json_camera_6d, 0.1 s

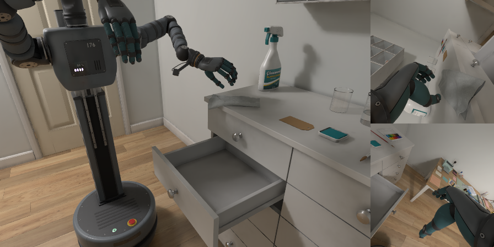R -146 -179 604, 3 90 44, 49 37 -79, 96, tips 15 -12 123, 21 106 124, 4 106 125, -13 107 122, -28 104 102. L 166 -159 941, 67 67 31, -48 9 87, 46, tips 15 -16 125, 21 -78 125, 4 -77 125, -13 -78 122, -27 -80 109. Camera 1196, -3 -90 -44
{"right": {"position": [-0.146, -0.179, 0.604], "rotation": [0.869, -0.244, 0.431, 0.494, 0.368, -0.787], "gripper": 0.096, "thumb": [0.015, -0.012, 0.123], "index": [0.021, 0.106, 0.124], "middle": [0.004, 0.106, 0.125], "ring": [-0.013, 0.107, 0.122], "little": [-0.028, 0.104, 0.102]}, "left": {"position": [0.166, -0.159, 0.941], "rotation": [-0.560, 0.733, -0.386, -0.485, 0.088, 0.870], "gripper": 0.046, "thumb": [0.015, -0.016, 0.125], "index": [0.021, -0.078, 0.125], "middle": [0.004, -0.077, 0.125], "ring": [-0.013, -0.078, 0.122], "little": [-0.027, -0.080, 0.109]}}

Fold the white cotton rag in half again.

{"right": {"position": [-0.146, -0.179, 0.604], "rotation": [0.869, -0.245, 0.431, 0.494, 0.368, -0.788], "gripper": 0.096, "thumb": [0.015, -0.012, 0.123], "index": [0.021, 0.106, 0.124], "middle": [0.004, 0.106, 0.125], "ring": [-0.013, 0.107, 0.122], "little": [-0.028, 0.104, 0.102]}, "left": {"position": [0.176, -0.156, 0.934], "rotation": [-0.548, 0.680, -0.487, -0.607, 0.077, 0.791], "gripper": 0.046, "thumb": [0.015, -0.016, 0.125], "index": [0.021, -0.078, 0.125], "middle": [0.004, -0.077, 0.125], "ring": [-0.013, -0.078, 0.122], "little": [-0.027, -0.080, 0.109]}}
